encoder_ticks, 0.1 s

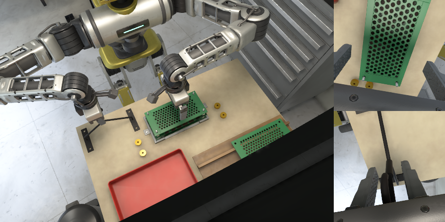R joints 119 68 -106 137 105 -90 -22, 294 -230 130, 0 0 -100, 100 -1 0, 36. L joints 102 22 -90 108 102 -91 -5, 369 31 138, 0 0 -100, -100 1 0, 110. Torso joints 349. Base. Camera 705 -120 850, -41 14 -90, 43 90 -5
3397,2816,842,3608,3243,1028,1802,36,3207,2300,1026,3272,3206,1011,1992,110,349,0,0,2048

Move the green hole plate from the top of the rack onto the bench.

3411,2813,859,3600,3269,1011,1800,36,3199,2301,1020,3276,3196,1018,1993,110,349,0,0,2048
